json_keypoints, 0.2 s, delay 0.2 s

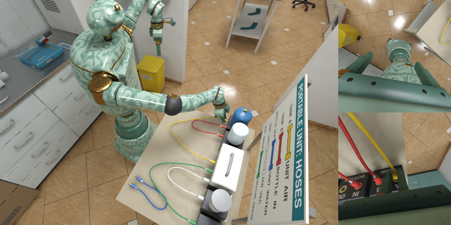R 673 -190 57, 37 -16 -92, 41 91 1, 15. L 290 138 336, 0 0 -100, 0 -100 0, 110. Base. Camera 380 -741 898, -4 58 -81, 100 1 -4
{"right": {"points": [629.0, -171.1, 167.3, 665.9, -205.7, 57.0, 680.2, -174.2, 57.4]}, "left": {"points": [289.8, 138.2, 456.4, 289.9, 73.2, 336.4, 289.8, 203.2, 336.4]}, "base": [0.0, 0.0, 0.000]}

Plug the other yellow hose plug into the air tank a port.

{"right": {"points": [639.2, -176.0, 166.7, 679.4, -204.0, 56.7, 687.7, -185.6, 56.9]}, "left": {"points": [290.7, 138.1, 456.3, 290.7, 73.1, 336.2, 290.6, 203.1, 336.3]}, "base": [0.1, 0.0, 0.000]}
